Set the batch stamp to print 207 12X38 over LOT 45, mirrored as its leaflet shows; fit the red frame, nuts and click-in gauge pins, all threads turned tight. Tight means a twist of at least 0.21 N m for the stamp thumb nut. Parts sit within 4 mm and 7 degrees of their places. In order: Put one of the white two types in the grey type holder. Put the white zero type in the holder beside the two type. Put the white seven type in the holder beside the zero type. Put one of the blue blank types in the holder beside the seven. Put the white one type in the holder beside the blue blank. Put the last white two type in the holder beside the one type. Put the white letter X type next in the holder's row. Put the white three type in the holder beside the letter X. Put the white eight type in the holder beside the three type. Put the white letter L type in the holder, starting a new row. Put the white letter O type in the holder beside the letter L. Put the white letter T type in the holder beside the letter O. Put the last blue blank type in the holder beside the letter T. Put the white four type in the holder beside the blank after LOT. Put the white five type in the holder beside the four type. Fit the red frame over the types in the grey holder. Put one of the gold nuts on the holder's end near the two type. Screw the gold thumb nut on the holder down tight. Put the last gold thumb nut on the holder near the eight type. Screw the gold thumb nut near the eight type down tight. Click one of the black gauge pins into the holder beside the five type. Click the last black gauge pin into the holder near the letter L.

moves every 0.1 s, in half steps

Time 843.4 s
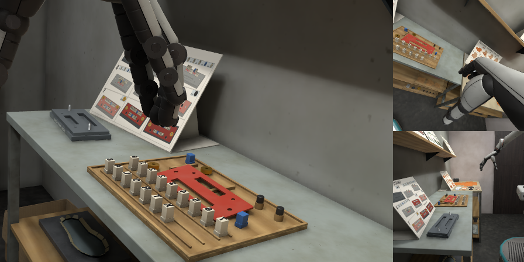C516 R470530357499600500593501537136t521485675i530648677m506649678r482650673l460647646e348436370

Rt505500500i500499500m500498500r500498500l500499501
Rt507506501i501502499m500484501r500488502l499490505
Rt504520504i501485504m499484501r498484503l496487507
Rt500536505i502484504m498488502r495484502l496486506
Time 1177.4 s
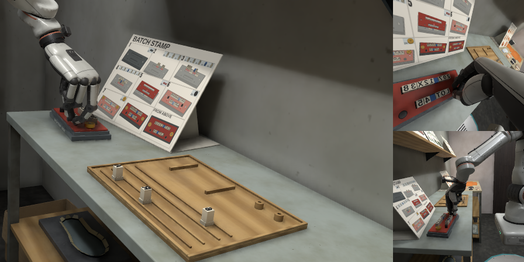C516 R426587546493600502594507466003t521554676i534579678m509578678r486561580l469559572e357474469

R500502494
R503502494
R504502496
R504502498
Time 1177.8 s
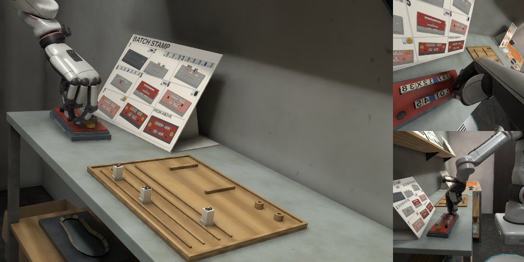C516 R426587546493600503594508466003t521554676i534579678m509578678r486561580l469559572e357474468

R503502500
R500502500
R497504500
hold
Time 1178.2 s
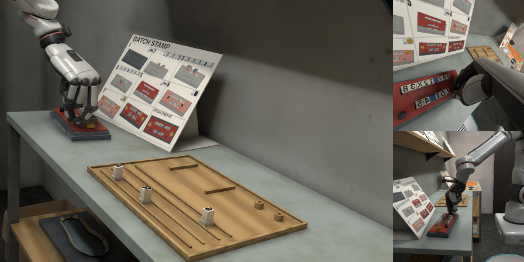C516 R426587546493600502594508466003t521554676i534579678m509578678r486561580l469559572e357474469

hold
R499506501
R499510501
R497514500
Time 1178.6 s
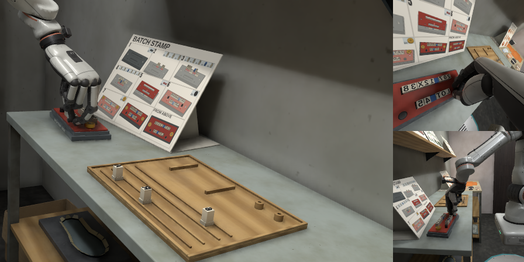C516 R426588547493600502594507466003t521554676i534579678m509577678r486561580l469559572e357474469

R497520500
R499518499
Rm500496498
R497508497
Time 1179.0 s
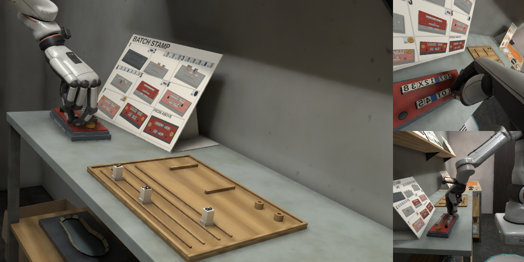C516 R426588547494600503594507466003t521553676i534578678m509577677r486561580l469559572e357474470

R497504497
R499504499
hold
R499504499501500501500
hold
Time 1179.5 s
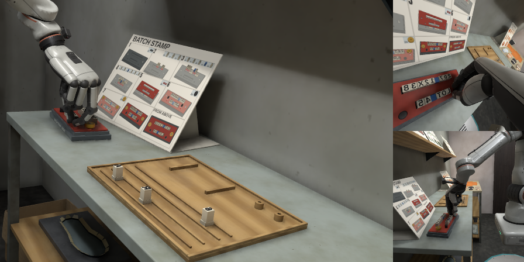C516 R426588547493600503594507466003t521553676i534578678m509577677r486561580l469559572e357474469

hold
Rt501507498i499496499m500497499
Rt500502500i500499500m500499500
Rt500499500i500501500m500501500
Rt500499500i500502500
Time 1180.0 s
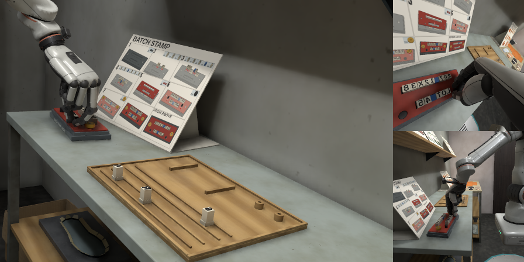C516 R426588547493600503594508466005t520552677i534578678m509577677r486561580l469559572e357474469

Rt500498500i500503500m500502500
Rt500498500i500503500m500503500
Rt500497499i500505500m500505500
Rt500499500i500505501
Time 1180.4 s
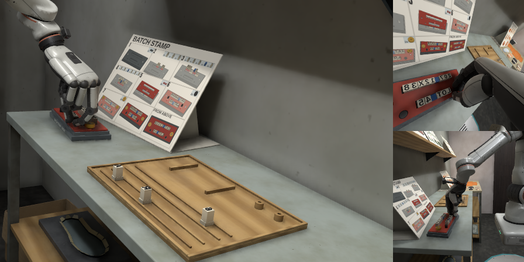C516 R426589547493600503594508466009t520550676i534580677m509579676r486561580l469559572e357474469

Ri500505501m501505501
Rm501505502
R501500499i500505501m501505502
R501492499
R501480499i501503501m500505502
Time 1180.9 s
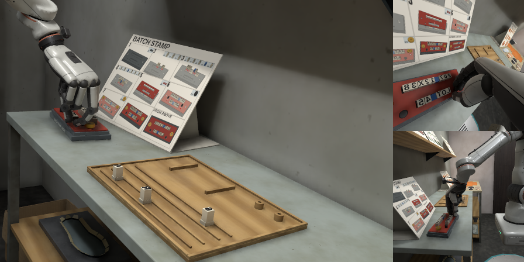C516 R426588547493600503594508466014t520549677i533586678m510584678r486561580l469559572e357474469

R500476500i501500500m500502500r501499502l500499502
R499478501t501499500i500498500m499500500r501498506l499499502
R499488501r500498505l500497507
Rr499498509l501499505
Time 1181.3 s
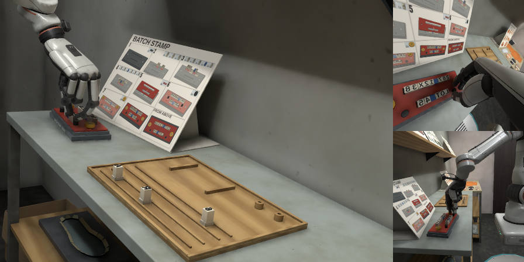C516 R426584547493600503594508466015t521549677i534585678m509585678r487559585l468557576e356474467

Rl502497505
Rr500499506l502498504
R499498499t500503500i500496500m500497500r500500504l501499505
Rt500505500i500494500m500495500l500501504
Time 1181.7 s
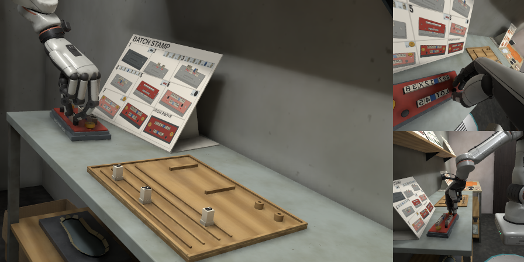C516 R426584547493600503594508466015t521548677i534584678m509585678r486557592l470554582e356474467

Rt500505500i500494500m500495500
R501500499t500505500i500494500m500494500
Rt500505500i500494500m500495500
Rt500505500m500494500
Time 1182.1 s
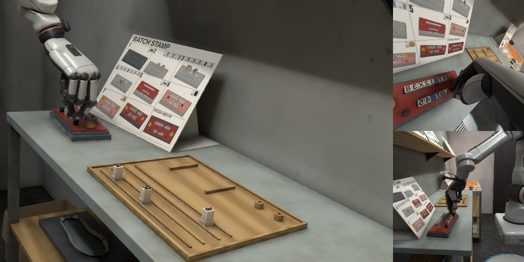C516 R426584547493600503594508466000t521556677i534576679m509577678r486557594l470555585e356474467

Rt500500499i500498499m500499499
R500504497t501509497i499495498m500495498r500500498l500500498
R500510497499502501500t502521492i497490496m499490495r500500496l501500496
R500514497t504532487i496485494m499485493r500500496l501501496
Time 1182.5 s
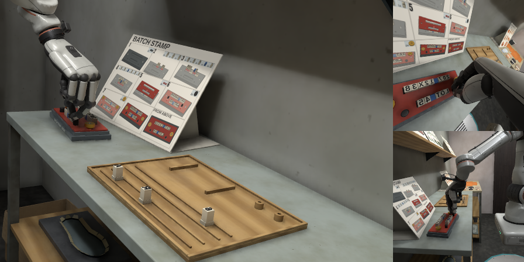C516 R425584547493600503594508466000t521559676i534572678m509573677r486557593l470556584e356474468

R500514500t503524490i497488495m499489494r500500496l502501496
R500514497t502515494i498492497m499494497r500500496l501501496
R500520497t503526489i496487495m499489494r500500496
R500524497t504528487i495485493m499488493r500501496l500500497
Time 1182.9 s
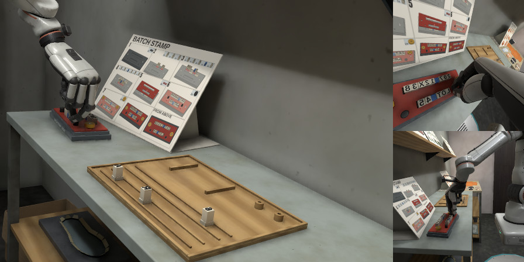C516 R426587547493600503593508465000t521561675i534571677m508571676r486557587l470557578e357474469

R498526496t503524490i496488495m500490495r500501496l500501497
Rt503520492i497491496m500492496r499501496l500501497
R498526496i497490496r499502498l500501498
Rt502515495i498492497m500495498l500501500
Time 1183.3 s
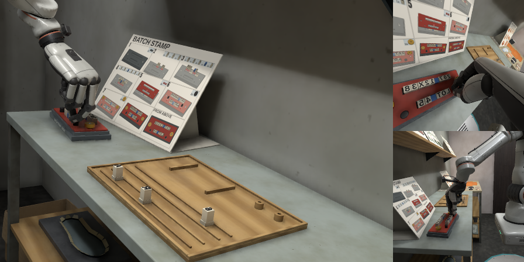C516 R426587547493600503593508465000t521561675i533570677m509571676r486559582l470558574e357474469

Rt501510496i499495498m500497499r500501501l500500502
R499522499t501507498i499496499m500499500r500500502
R499502499t501500499i500503500m500506501r500499503l501498503
R496474499t500487501i502515502m500518502r500497505l501498504
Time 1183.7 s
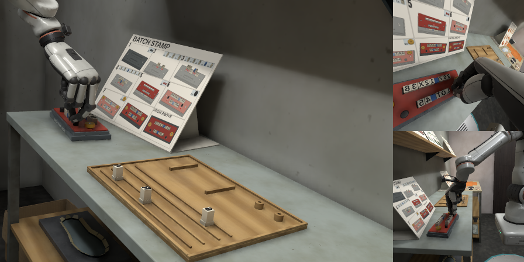C516 R426586547492600503593508465000t521560676i534571678m509572677r486559585l469558577e357474469

R490438493500498500500t500478501i501520501m500524501r500496506l500499503
R479406487t500478501i500520500m500519501r500498505l500499502
R463400478500500500500i498513499l500500502
R453406471i499507500r500501502l501500502
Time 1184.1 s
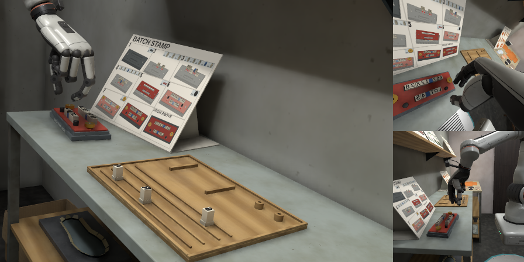C516 R420567544493600503593507465039t521536676i534595678m509597678r486555591l469556581e352475458

R460426475r500501502l501500502
R472450483i500501500r500501502l500500503
R487476491r500501502
Rl500500502
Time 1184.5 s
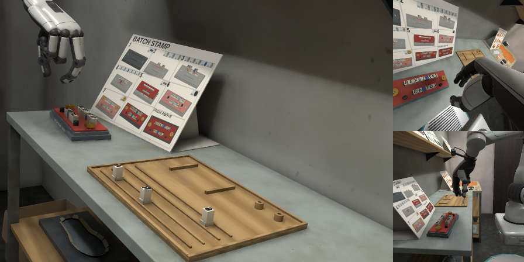C516 R415558541493600503594507465040t521535676i534597678m509597678r486557594l469556584e349476450

hold
hold
hold
hold
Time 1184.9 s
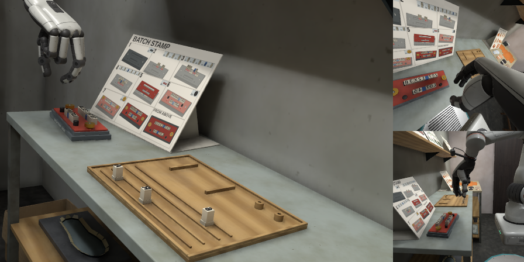C516 R415558541493600503593508465041t521535676i534597678m509597678r486557594l469556584e350476450

hold
hold
hold
hold
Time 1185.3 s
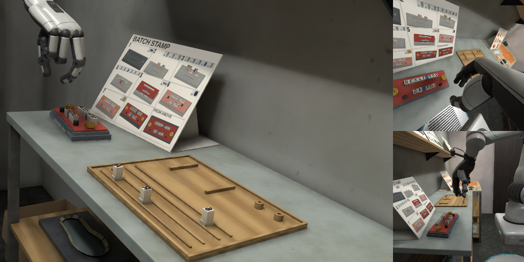C516 R415558541493600503593508465041t521535676i534597678m509597678r486557594l469556584e350476450

hold
hold
hold
hold
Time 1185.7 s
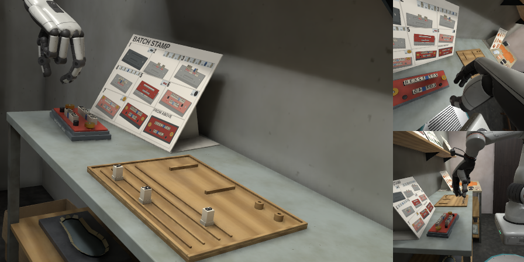C516 R415558541493600503593508465041t521535676i534597678m509597678r486557594l469556584e350476450

done
